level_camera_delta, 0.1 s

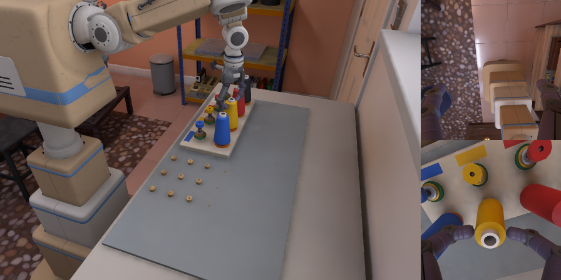R 70 503 861, 0 100 0, 65 0 76, 40, tips 0 -29 130, 0 28 131. L -480 423 1272, 0 100 0, 94 0 -34, 126, tips 0 75 146, 0 -74 147. Base. Camera 1480, 0 60 80, 100 0 0

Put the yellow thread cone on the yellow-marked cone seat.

R499480500500500500534t500480515i500521515 L500500500 B500500500
